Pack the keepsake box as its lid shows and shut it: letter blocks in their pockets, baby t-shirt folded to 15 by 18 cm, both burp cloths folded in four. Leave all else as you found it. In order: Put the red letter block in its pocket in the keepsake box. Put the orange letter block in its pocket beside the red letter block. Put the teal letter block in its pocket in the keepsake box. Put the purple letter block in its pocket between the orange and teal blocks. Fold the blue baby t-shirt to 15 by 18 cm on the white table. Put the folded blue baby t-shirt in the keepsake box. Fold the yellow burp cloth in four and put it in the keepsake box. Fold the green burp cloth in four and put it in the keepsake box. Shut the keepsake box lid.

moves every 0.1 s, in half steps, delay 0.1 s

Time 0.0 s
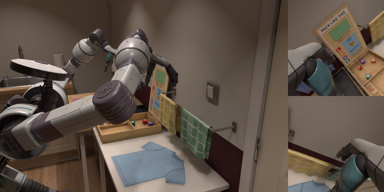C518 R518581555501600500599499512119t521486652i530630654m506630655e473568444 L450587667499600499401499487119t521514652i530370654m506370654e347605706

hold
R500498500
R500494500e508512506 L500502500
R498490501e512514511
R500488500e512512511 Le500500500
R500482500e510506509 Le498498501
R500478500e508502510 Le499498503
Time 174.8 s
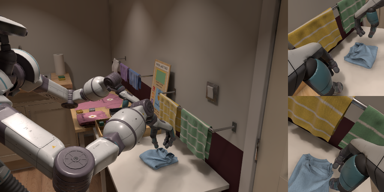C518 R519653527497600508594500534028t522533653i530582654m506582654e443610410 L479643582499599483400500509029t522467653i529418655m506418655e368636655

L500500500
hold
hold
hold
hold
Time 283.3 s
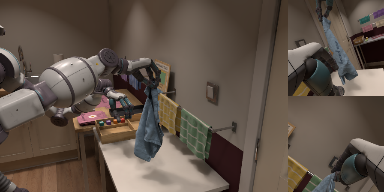C518 R507568510549582529571443541000t516551653i527565655m506567655e391565395 L468626546525584452429550550050t522477653i529407655m506407655e357658633

L497502499498500501500
hold
hold
hold
hold
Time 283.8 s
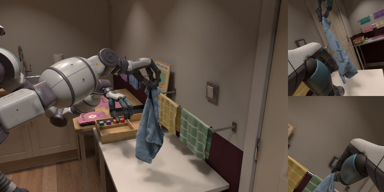C518 R507568510549582529571443541000t516551653i527565655m506567655e391565395 L467626546525583451429550550050t522477653i529407655m506407655e356658633

hold
hold
hold
hold
hold
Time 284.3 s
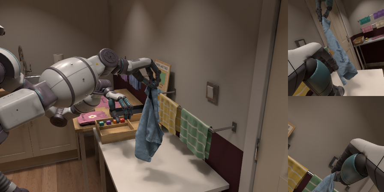C518 R507568510549582529571443541000t516551653i527565655m506567655e391565395 L467626546525583451429550550050t522477653i529407655m506407655e356658633

hold
hold
hold
hold
hold
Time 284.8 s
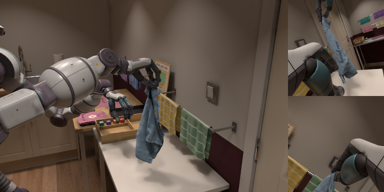C518 R507568510549582529571443541000t516551653i527565655m506567655e391565395 L467626546525583451429550550050t522477653i529407655m506407655e356658633

hold
hold
hold
hold
hold
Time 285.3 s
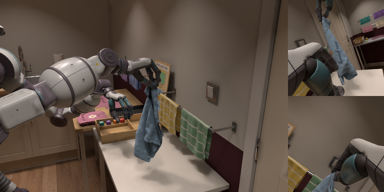C518 R507568510549582529571443541000t516551653i527565655m506567655e391565395 L467626546525583451429550550050t522477653i529407655m506407655e356658633

hold
hold
hold
hold
hold
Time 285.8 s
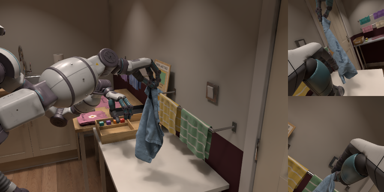C518 R507568510549582529571443541000t516551653i527565655m506567655e391565395 L467626546525583451429550550050t522477653i529407655m506407655e356658633

hold
hold
hold
hold
hold
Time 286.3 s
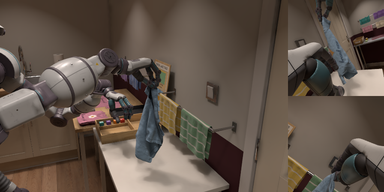C518 R507568510549582529571443541000t516551653i527565655m506567655e391565395 L467626546525583451429550550050t522477653i529407655m506407655e356658633

hold
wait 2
R501498502501504502500
R501498502504510505500
R499498504507514508500
R499500504508516510500
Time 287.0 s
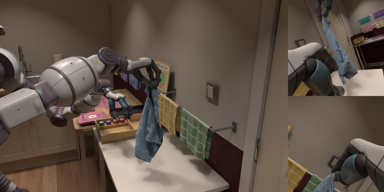C518 R507568510549583529574444536000t516551653i527565655m506567655e391565395 L467626546525583451429550550050t522477653i529407655m506407655e356658633

R499498504508518510500
R499498503508520510500
R499498503510520511500
R499498503510518511500
R499498504508518512500
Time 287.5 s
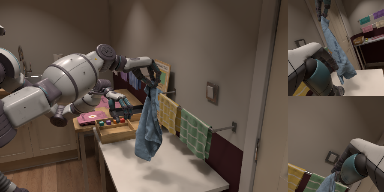C518 R506568511545585528584449518000t516551653i527565655m506567655e394566398 L467626546525583451429550550050t522477653i529407655m506407655e356658633

R501498504508520510500
R501498504508520510500e513490514
R499498503508518512500
R499496503508518512500
R499496503508520512500
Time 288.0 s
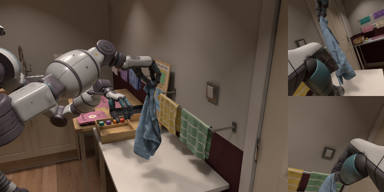C518 R506567512541587528590457501000t516551653i527565655m506567655e398564402 L468626546525583451429550550050t522477653i529407655m506407655e356658633

R501498502508520510500
R501498504508518510500
R499500503510518509500
R499498503511520507500
R499500503511520507500
